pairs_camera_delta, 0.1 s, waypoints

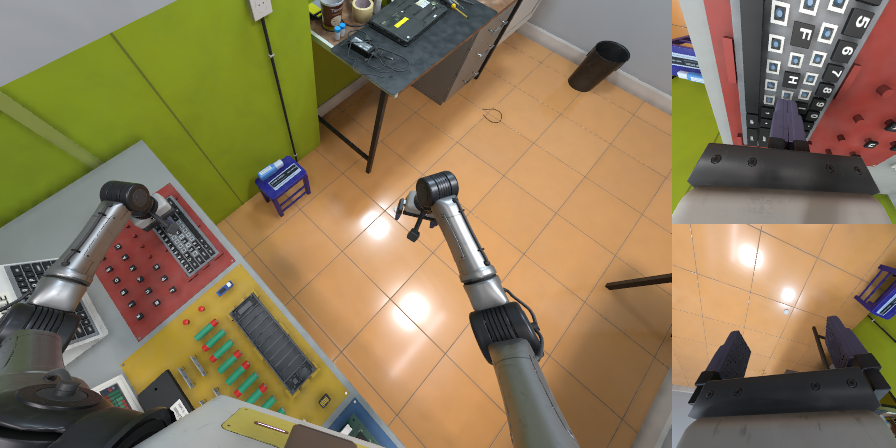R 239 -21 774, 0 36 93, -97 -24 9, 94. L -521 -6 801, 0 36 93, -72 65 -25, 0. Camera 772, 0 -36 -93

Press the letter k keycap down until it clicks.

R: position x=+0 y=+0 z=-1 rotation rx=+0.0 ry=+0.2 rz=+0.4 | L: position x=+0 y=+1 z=+1 rotation rx=-0.1 ry=+0.0 rz=+0.4 grip=+1
